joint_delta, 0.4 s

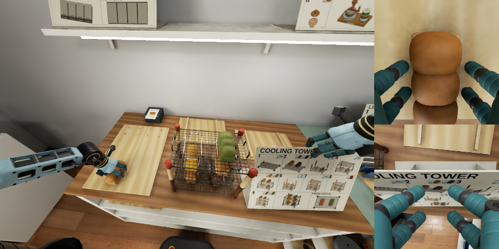R joints 126 92 -112 116 -90 90 -71, 424 -410 1163, 24 2 -97, 9 -100 0, 26, tips 18 -21 131, 19 21 131, -19 21 131, -19 -22 131. L joints 87 83 -123 108 -108 49 -59, 390 406 891, 14 -1 -99, -1 -100 0, 64, tips 18 40 131, 19 -40 131, -19 -40 131, -19 40 131. Torso joints 814. Base. Head 6 44. Camera 134 9 1518, 72 8 -69, 10 -99 0

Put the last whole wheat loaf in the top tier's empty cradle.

Rt500500500i500500500m500500500r500500500 L500500500500500500500484t500491500i500508500m500509500r500492500 B500500500 E500500
